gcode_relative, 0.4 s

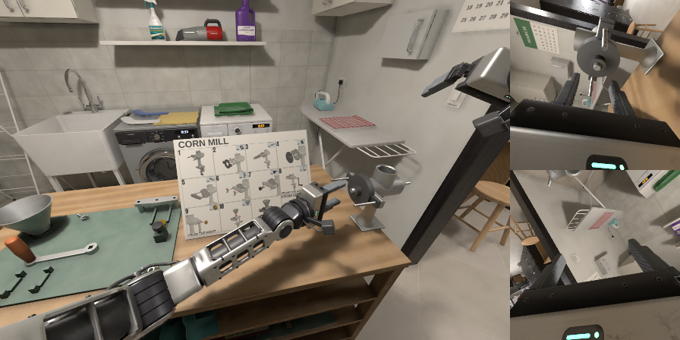R 597 -270 1264, 88 0 -47, 18 93 33, 110. L 599 -99 1010, 71 -71 1, 1 0 -100, 52. Base. Head 14 32. Camera 127 21 1354, 82 20 -53, 24 -97 0

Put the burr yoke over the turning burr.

T2 G91 G1 X-39.2 Y68.7 Z9.7 A2.5 B5.5 C-0.6 S51.7
